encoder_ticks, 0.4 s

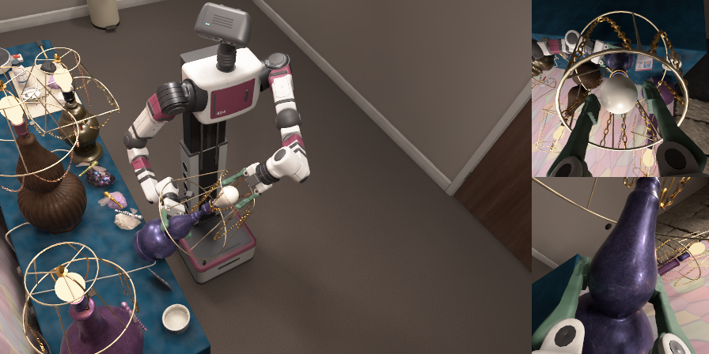R joints -25 27 101 -122 -26 -75, 397 -368 172, 95 -27 14, -29 -68 68, 87. L joints 94 -8 17 -119 95 141, 469 -199 371, -29 -62 -73, 90 9 -43, 68. Torso joints 918. Camera 1119 -651 1460, -47 41 -78, 53 84 12
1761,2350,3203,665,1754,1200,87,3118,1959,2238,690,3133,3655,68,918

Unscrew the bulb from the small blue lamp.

1756,2349,3214,672,1758,1187,78,3103,1961,2273,685,3148,3048,68,919
